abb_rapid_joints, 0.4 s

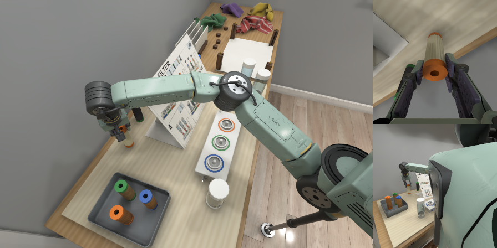R joints -7 111 -93 65 -87 93 -102, 764 403 124, 30 -3 -95, 10 99 0, 36. Torso joints 614. Base. Camera 299 396 685, 50 -31 -81, -55 -84 -2
MoveAbsJ [-7.4,110.7,-92.7,65.2,-87.2,92.6,-102.2], vmax, fine, tool0;
g_MoveTo 35.8;
Set_torso [614.4];
Set_base [0.0,0.0,0.0];

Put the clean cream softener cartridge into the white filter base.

MoveAbsJ [0.1,114.8,-85.6,78.6,-83.8,97.4,-95.4], vmax, fine, tool0;
g_MoveTo 27.1;
Set_torso [613.3];
Set_base [-0.1,-0.2,0.0];
